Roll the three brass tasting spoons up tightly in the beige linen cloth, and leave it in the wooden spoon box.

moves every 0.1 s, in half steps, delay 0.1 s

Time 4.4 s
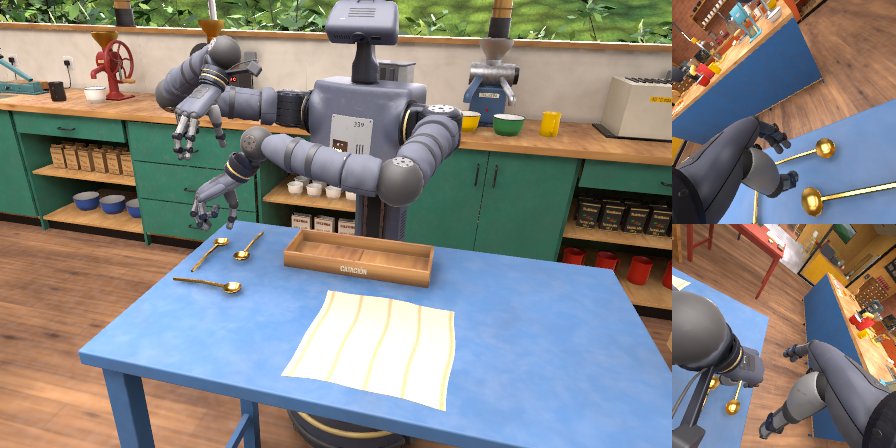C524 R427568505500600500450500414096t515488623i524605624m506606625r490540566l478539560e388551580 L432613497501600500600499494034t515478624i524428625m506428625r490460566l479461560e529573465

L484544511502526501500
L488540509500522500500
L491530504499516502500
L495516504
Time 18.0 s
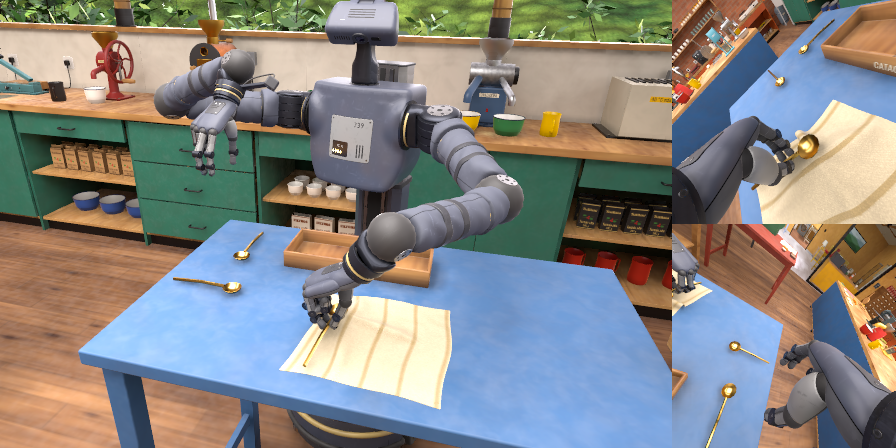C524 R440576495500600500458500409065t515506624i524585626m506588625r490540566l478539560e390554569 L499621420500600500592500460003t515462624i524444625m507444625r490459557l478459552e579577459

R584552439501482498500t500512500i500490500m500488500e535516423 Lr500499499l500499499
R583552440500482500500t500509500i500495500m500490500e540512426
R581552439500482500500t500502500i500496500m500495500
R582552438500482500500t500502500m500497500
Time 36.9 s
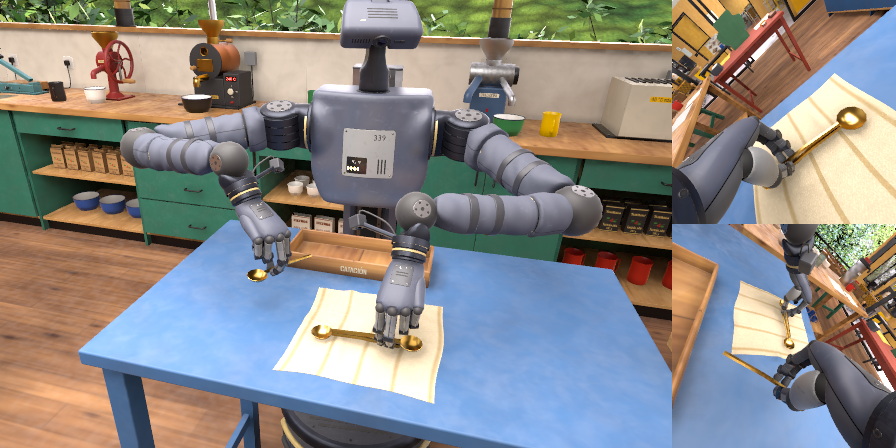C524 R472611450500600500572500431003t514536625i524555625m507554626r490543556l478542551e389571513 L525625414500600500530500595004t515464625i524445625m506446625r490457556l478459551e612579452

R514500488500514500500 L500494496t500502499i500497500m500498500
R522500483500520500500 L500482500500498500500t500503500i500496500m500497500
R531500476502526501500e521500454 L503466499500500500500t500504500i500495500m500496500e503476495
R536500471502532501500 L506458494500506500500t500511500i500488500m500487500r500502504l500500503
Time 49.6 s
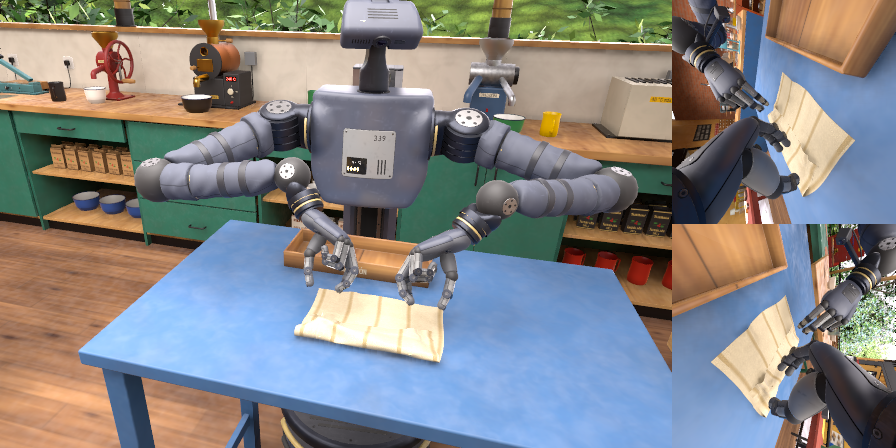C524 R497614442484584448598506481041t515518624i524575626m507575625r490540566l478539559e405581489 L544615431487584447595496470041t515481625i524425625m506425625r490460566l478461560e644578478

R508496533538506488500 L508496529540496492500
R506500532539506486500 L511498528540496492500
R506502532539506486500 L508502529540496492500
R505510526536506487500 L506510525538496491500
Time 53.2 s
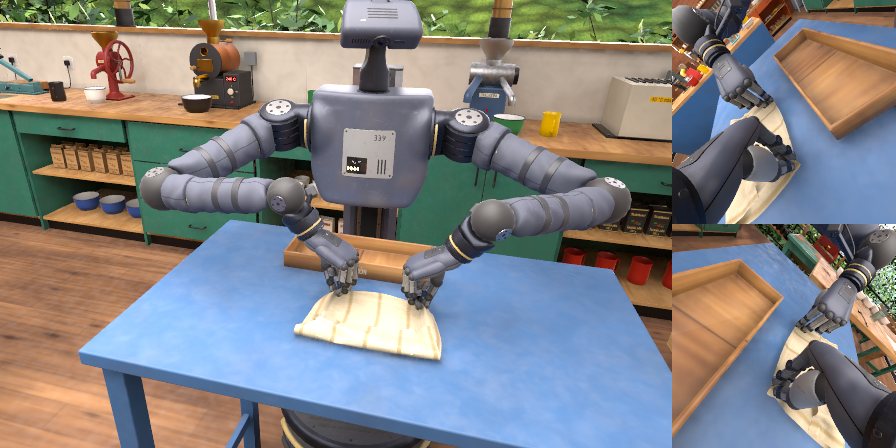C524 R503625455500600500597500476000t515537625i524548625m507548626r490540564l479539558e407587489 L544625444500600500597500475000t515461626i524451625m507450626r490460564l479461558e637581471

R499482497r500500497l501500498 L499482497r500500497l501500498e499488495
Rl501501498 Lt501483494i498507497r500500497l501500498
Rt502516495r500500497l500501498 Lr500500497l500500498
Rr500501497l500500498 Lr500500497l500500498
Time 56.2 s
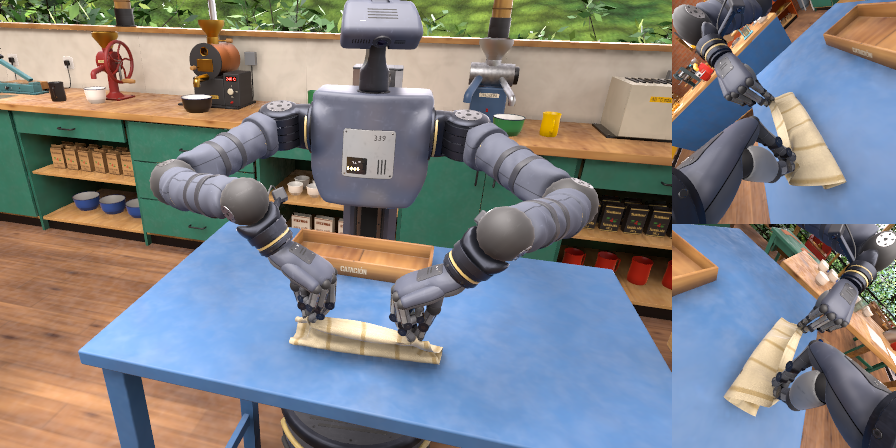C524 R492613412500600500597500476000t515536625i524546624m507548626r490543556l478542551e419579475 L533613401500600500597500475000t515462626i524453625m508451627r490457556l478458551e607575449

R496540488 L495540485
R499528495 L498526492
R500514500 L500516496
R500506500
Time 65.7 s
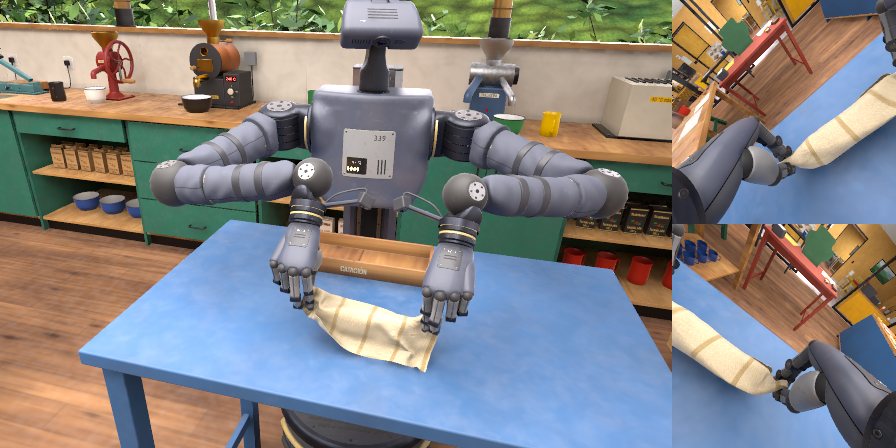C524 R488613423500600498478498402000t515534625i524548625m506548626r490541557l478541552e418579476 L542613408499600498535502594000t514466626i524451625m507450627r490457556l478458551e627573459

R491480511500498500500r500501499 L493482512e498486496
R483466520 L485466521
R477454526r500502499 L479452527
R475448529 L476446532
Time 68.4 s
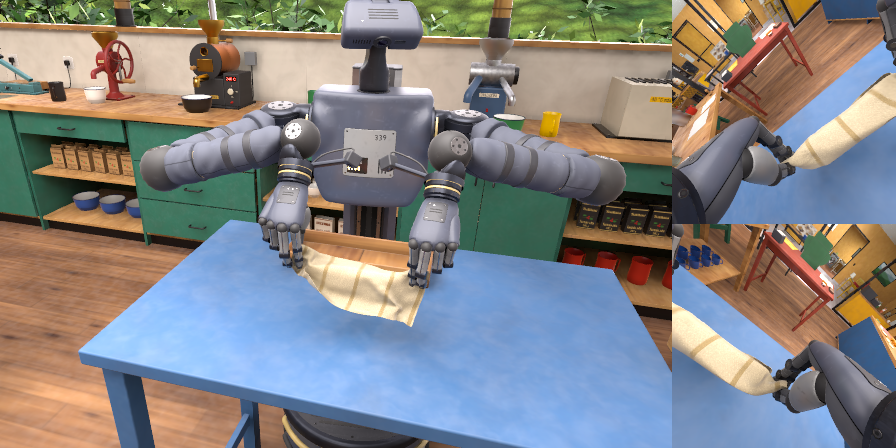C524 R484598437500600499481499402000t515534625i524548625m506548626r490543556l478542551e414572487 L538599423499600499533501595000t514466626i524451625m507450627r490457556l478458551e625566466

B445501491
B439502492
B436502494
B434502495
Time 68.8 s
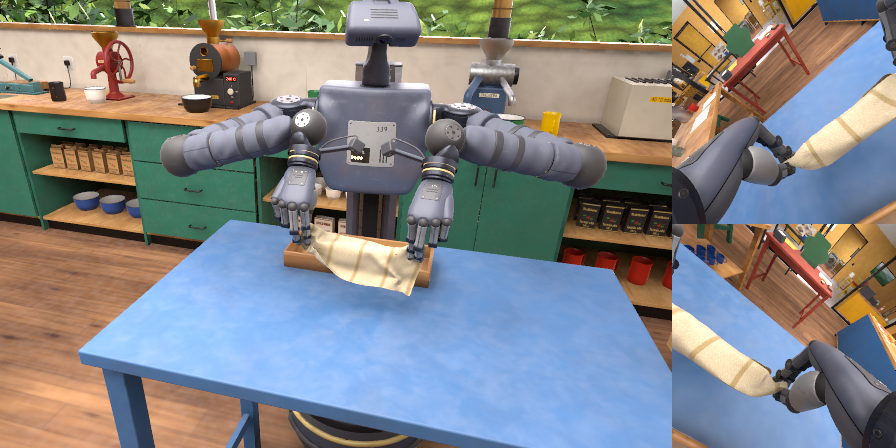C524 R486598462500600498480498402000t515534625i524548625m506548626r490543556l478542551e416572514 L539598448499600498534502594000t514466626i524451625m507450627r490457556l478458551e627566490

B435502498
B439502498
B445502500
B453502501
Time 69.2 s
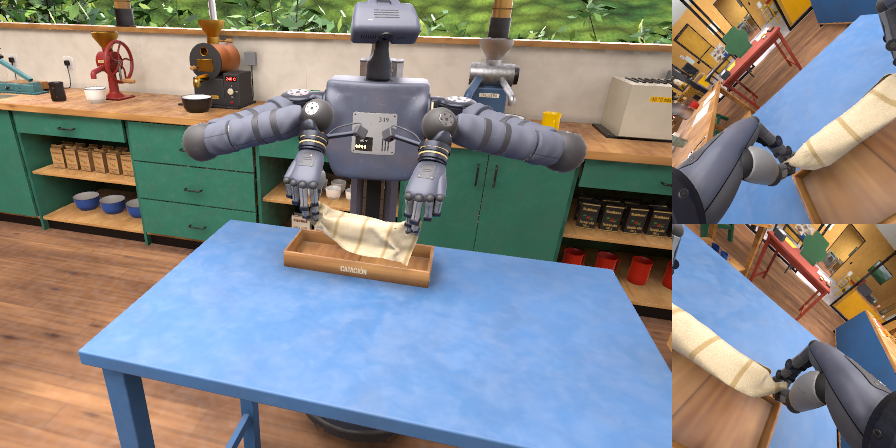C524 R489597490500600498479498402000t515534625i524548625m506548626r490543556l478542551e420572540 L542598475499600498534502594000t514466626i524451625m507450627r490457556l478458551e630566515

B463502502
B475501503
B487501504
hold
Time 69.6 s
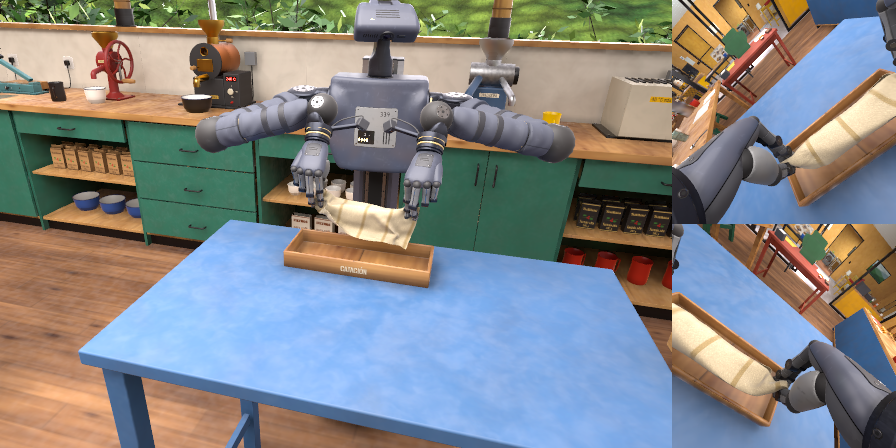C524 R491597503500600498479498402000t515534625i524548625m506548626r490543556l478542551e421572551 L544597489499600498534502594000t514466626i524451625m507450627r490457556l478458551e632566526

hold
hold
hold
hold
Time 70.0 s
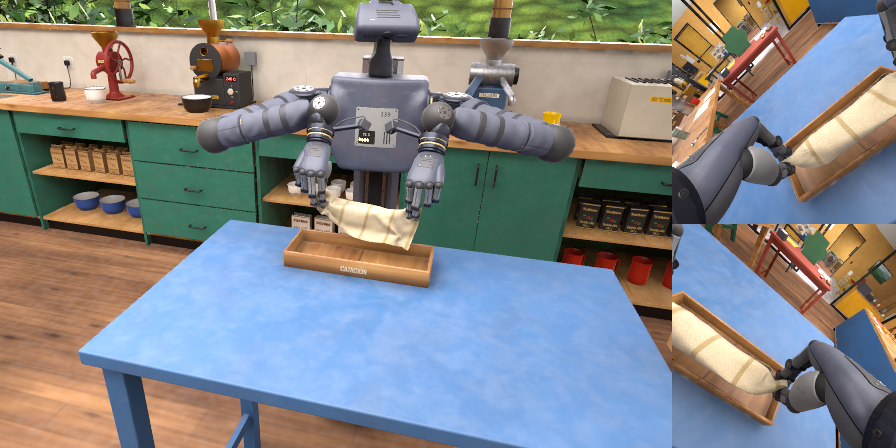C524 R491598503500600498479498402000t515534625i524548625m506548626r490543556l478542551e422572551 L545598489499600498534502594000t514466626i524451625m507450627r490457556l478458551e632566527

hold
hold
hold
hold
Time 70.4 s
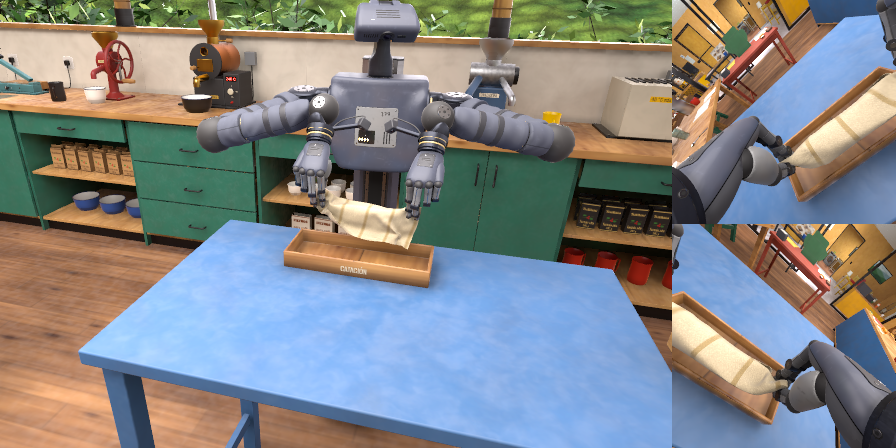C524 R491598503500600498479498402000t515534625i524548625m506548626r490543556l478542551e422572551 L545598489499600498534502594000t514466626i524451625m507450627r490457556l478458551e632566527

R499500502 L499500502 B500500500
R499510502 L500510500
R500524500 L500524500
R500542500 L500542500
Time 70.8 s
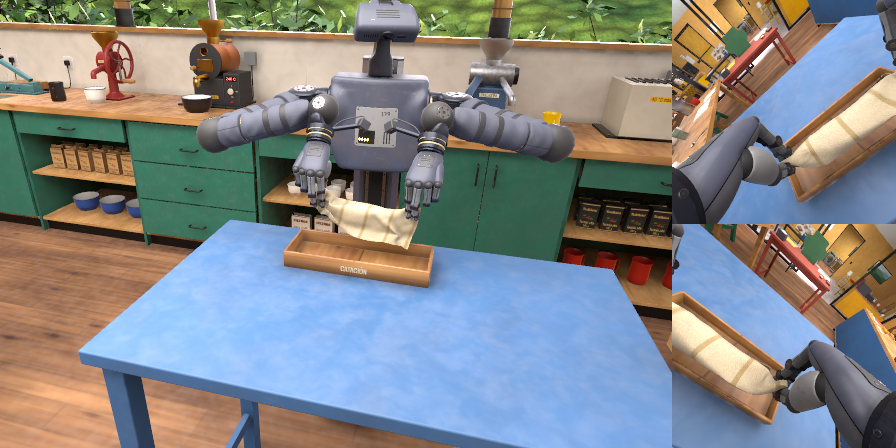C524 R491599503500600498479498402000t515534625i524548625m506548626r490543556l478542551e421573552 L545599489499600498534502594000t514466626i524451625m507450627r490457556l478458551e632567527

R499554502 L498554499
R498558496 L497558493
R496552488 L496552488
R491536476 L493536477
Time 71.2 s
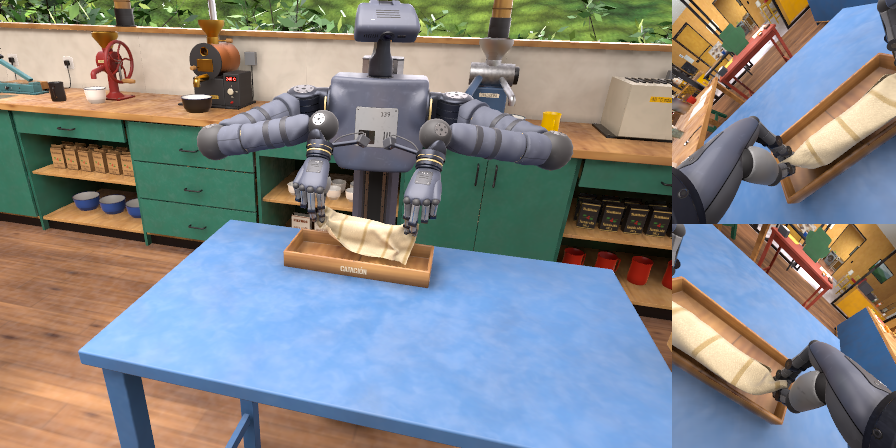C524 R491610503500600498479498402000t515534625i524548625m506548626r490543556l478542551e421579554 L544611488499600498534502594000t514466626i524451625m507450627r490457556l478458551e632573528

R489522468 L490522466
R490514463 L490514463
R491512464 L490512466
R493508473e502496497 L493508473
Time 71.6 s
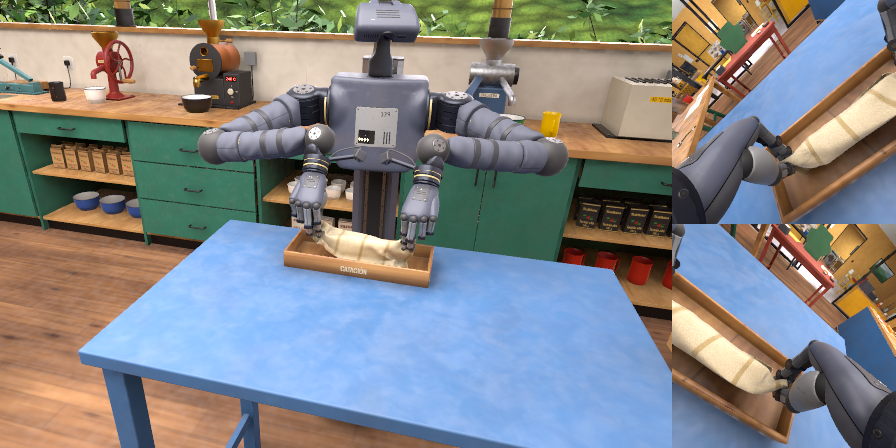C524 R489615496500600498479498402000t515534625i524548625m506548626r490543556l478542551e421581554 L542616481500600498534502594000t514466626i524451625m507450627r490457556l478458551e629575526

R494506482 L495504481e491498495
L498502492e495496497
Le498496499
hold
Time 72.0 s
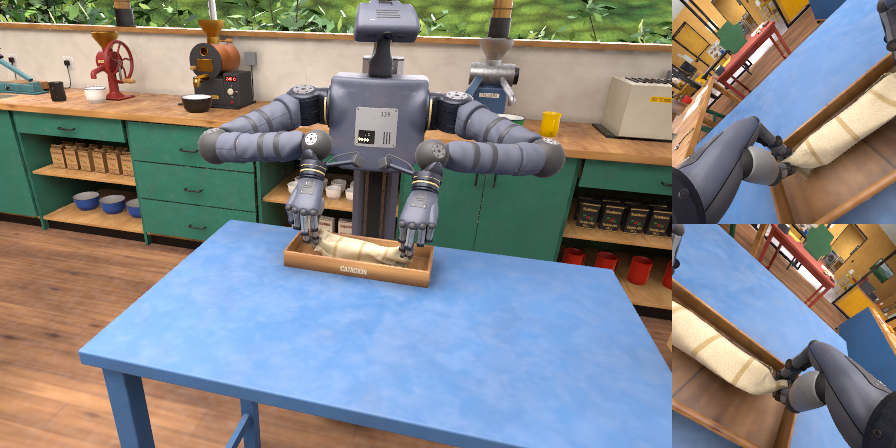C524 R488617492500600498479498402000t515534625i524548625m506548626r490543556l478542551e421580554 L541617478499600498534502594000t514466626i524451625m507450627r490457556l478458551e628575526

hold
hold
R499502497497502501500 L499502497497502501500
R499504495 L499504495
R500508493495500501500 L500510493493500503500
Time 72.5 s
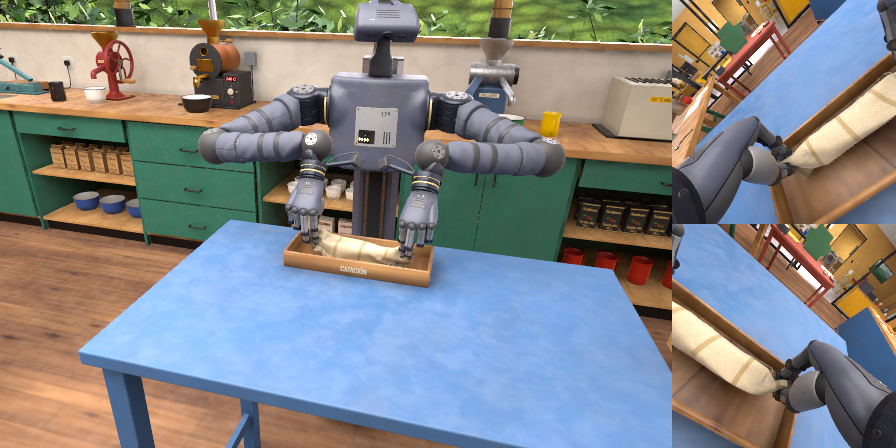C524 R488617492499600497479497402000t515534625i524548625m506548626r490543556l478542551e421580554 L541617478499600497534503594000t514466626i524451625m507450627r490457556l478458551e628575526

R500512493489498503500 L498514492489500503500
R499516495488500504500 L499516495489500503500
R498516496489500503500 L499514497489500503500
R498518499489500503500 L500516500489500503500
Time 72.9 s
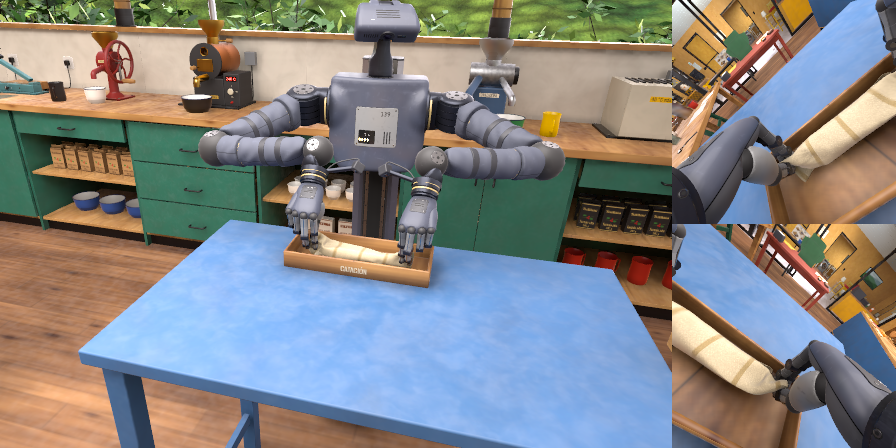C524 R487620490497599490479490403000t515534625i524548625m506548626r490543556l478542551e421583555 L541620476497599490535510593000t514466626i524451625m507450627r490457556l478458551e629578527

R500516500489500503500 L500516500489500503500
R500512500492500502500 L500514500492500502500
R500508500495500501500 L500510500495500501500
R500504500
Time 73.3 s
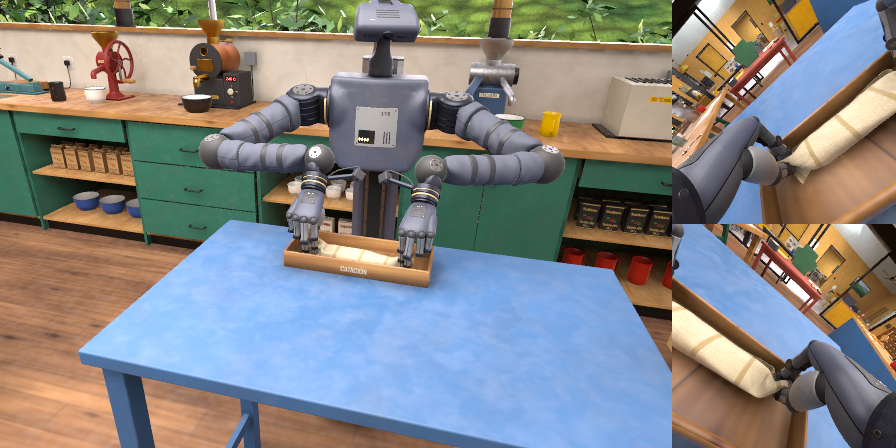C524 R487623490496599484479483404000t515534625i524547625m506548626r490543556l478542551e421585556 L541623475496599484534517592000t514466626i524451625m507450627r490457556l478458551e630581528

hold
hold
R499500502i497494497m499493496 Lm498509495
R498498503t501509497i499500500m500500498r500500502l500500501 L502498504t501488496i499501499m499502497r500501502l500501501
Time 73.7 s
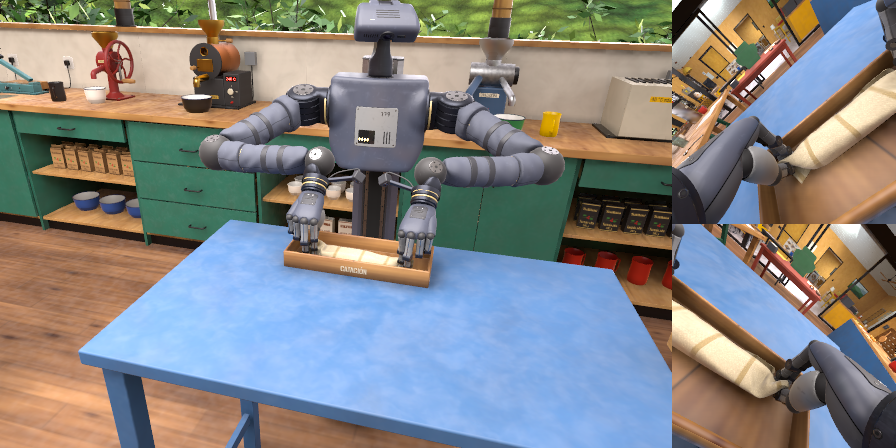C524 R487623490495598483479482404000t515534625i524547625m506548626r490543556l478542551e421585556 L541623475496598483534518592000t514466626i524451625m507450627r490457556l478458551e630581528

R497494505t501497499i500513502m500513500r500499504l501497503 L504494505t501502498i501488501m500488499r500502506l500501502
R498488508t500489500i501521501m500518500r500499506l501498507 L506488506t501511499i500484500m500478500l501502507
R497482510t500486500i500522501m500521500r500499504 L507482504t501514499i500480500m499479499
R497478510i499515499l500500505 L509478505t500512500i499484499m500485500r500500502l501501505
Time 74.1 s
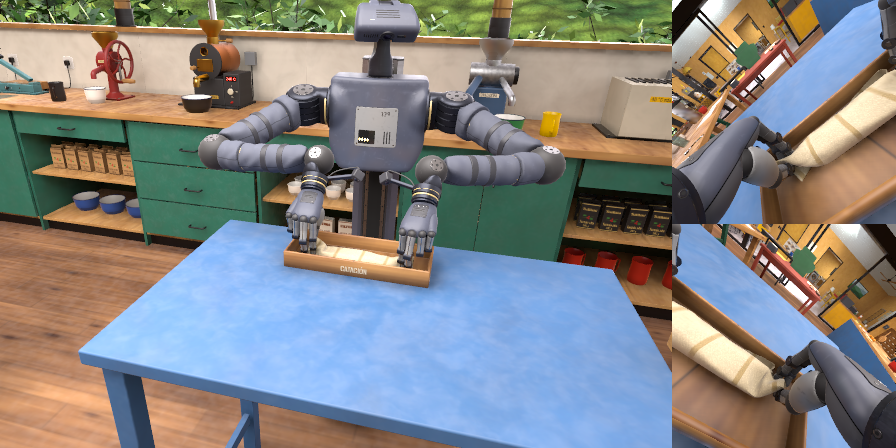C524 R487622491496598483479482404010t515532624i524557626m506558625r490542560l479539554e420585556 L542622476496598483534518592009t515466624i524443626m507441625r490459561l478460554e631580529

R497472510t500496500i499506499m500507500r500500502l500500502 L509472508i499492500m499493500r500500502l500501503
R495464511t500499500l500500502 L511464509t500501500m500499500r500500502l500500502
R492456516505500499500r500500502 L514456508504500500500m500502500r500500502l500500501e515468502
R490450520508500498500r500500502e487466502 L519450511508500498500r500500502
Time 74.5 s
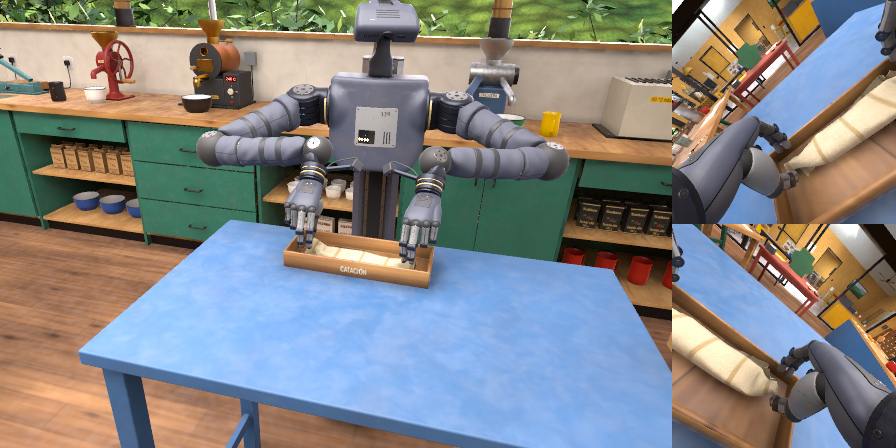C524 R486615493496598483479483404035t515522624i524572625m506572625r490541563l479539559e418581557 L544615478495598483534517592035t515478624i523428626m506427625r490459564l478461559e634576529

R485438524511500497500 L525436513512500496500
R483426527515500495500m500499500r500499501 L528426515516500496500
R482422529516500496500r500499501 L527424517516500496500r500500501
R483428527515500498500 L526428516515500495500
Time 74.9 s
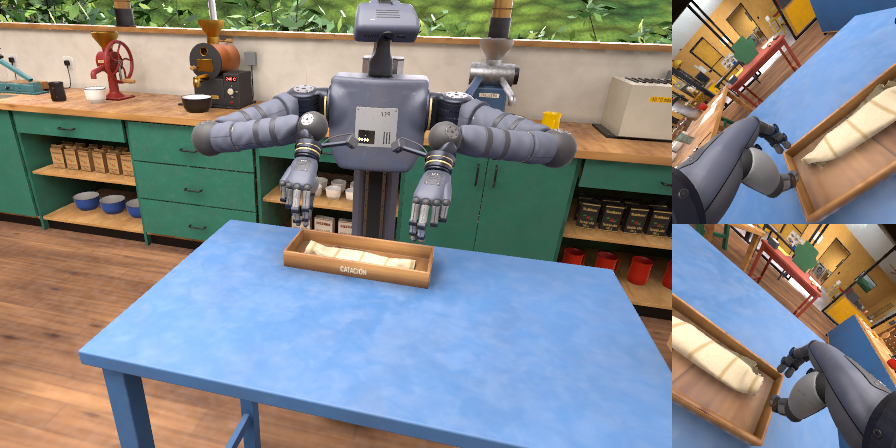C524 R483601499499600492479492403035t515522624i524572625m506572625r490541565l479539560e415572558 L549601481498600493534508594034t515478624i523429626m506429625r490459565l478461560e636567530

R488446521511500497500 L522446511511500497500
R493466512508500498500 L515466507508500498500
R497484505 L507484504
hold
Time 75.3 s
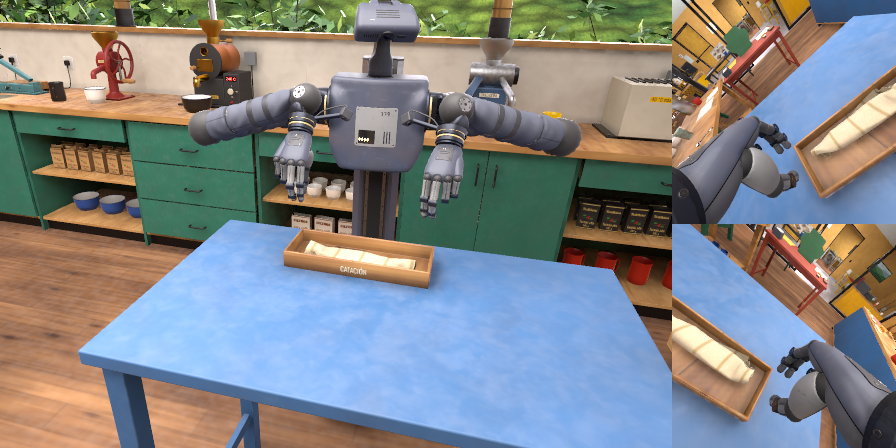C524 R481591503500600499479499402034t515522624i524572625m506571625r490540566l479539560e415569558 L553592483500600499535501594034t515478624i523429626m506429625r490460566l478461560e637563531

hold
hold
hold
hold
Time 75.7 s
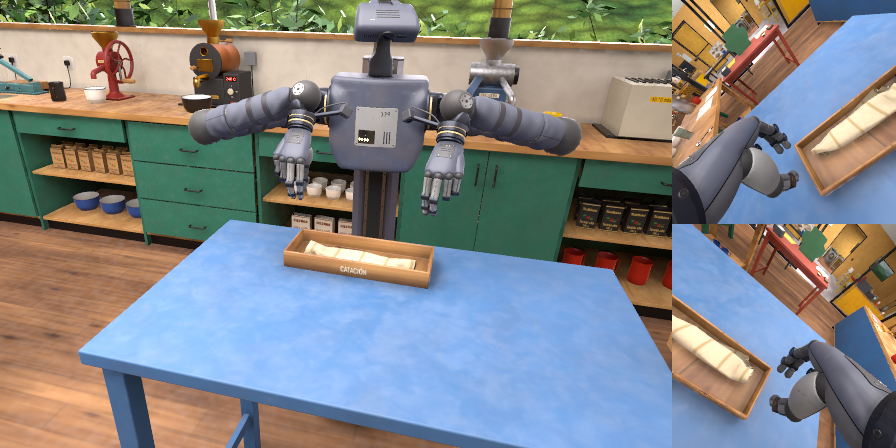C524 R481591503500600500479500402034t515522624i524572625m506571625r490540566l479539560e415568558 L553591484500600500535500594034t515478624i523429626m506429625r490460566l478461560e637563530

hold
hold
hold
hold
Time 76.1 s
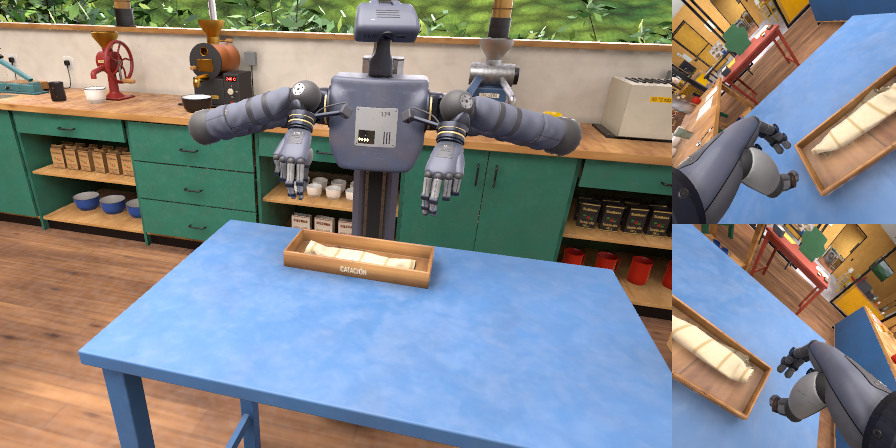C524 R481591503500600500479500402034t515522624i524572625m506571625r490540566l479539560e415568558 L553591484500600500534500594034t515478624i523429626m506429625r490460566l478461560e637563530

done
